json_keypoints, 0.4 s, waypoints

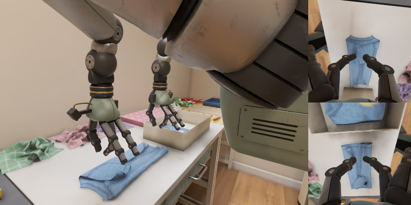R 430 -140 123, 0 -1 -100, -100 -2 0, 15, tips 0 -17 145, 23 103 129, 0 16 147, -23 103 129. L 423 161 126, 0 0 -100, 100 0 0, 15, tips 0 17 145, 23 -102 129, 0 -16 146, -23 -102 129. Base. Camera 66 456 352, 54 -82 -19, -83 -55 5
{"right": {"points": [429.6, -139.3, 242.6, 447.5, -139.7, 122.6, 412.6, -140.3, 122.5], "thumb": [0.0, -17.0, 144.6], "index": [23.0, 102.6, 129.2], "middle": [0.0, 15.5, 146.8], "ring": [-23.0, 102.6, 129.2]}, "left": {"points": [423.4, 160.1, 246.2, 440.2, 160.6, 126.1, 405.5, 160.6, 126.3], "thumb": [0.0, 16.9, 144.5], "index": [23.0, -102.3, 129.0], "middle": [0.0, -15.5, 146.4], "ring": [-23.0, -102.0, 129.2]}, "base": [0.0, 0.0, 0.000]}

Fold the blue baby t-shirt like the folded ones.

{"right": {"points": [427.1, -138.9, 241.9, 447.9, -139.6, 122.0, 407.5, -138.9, 121.8], "thumb": [0.0, -21.0, 145.5], "index": [23.0, 102.7, 129.1], "middle": [0.0, 19.0, 146.8], "ring": [-23.0, 102.6, 129.4]}, "left": {"points": [428.8, 155.3, 246.5, 448.8, 155.3, 126.4, 407.6, 156.5, 126.6], "thumb": [0.0, 21.4, 144.5], "index": [23.0, -102.3, 128.9], "middle": [0.0, -19.5, 146.4], "ring": [-23.0, -101.8, 129.4]}, "base": [0.0, -0.2, 0.000]}
